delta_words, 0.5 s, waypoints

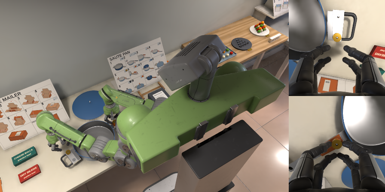R -230 1153 776, 0 100 0, -98 0 -21, 25, tips 18 -20 147, 18 21 147, -18 7 147, -18 -7 147. L -503 1122 588, 0 100 0, -70 0 -71, 32, tips 18 24 146, 18 -24 146, -18 -24 146, -18 24 146. Base. Camera 2041, -3 77 64, 100 3 0

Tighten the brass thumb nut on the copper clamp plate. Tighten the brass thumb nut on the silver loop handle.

R right 7 cw 22 close 20t500534481i500454472m500458466r500542466 L right 0 open 1t500500500i500500500m500500500r500499500 B500500500
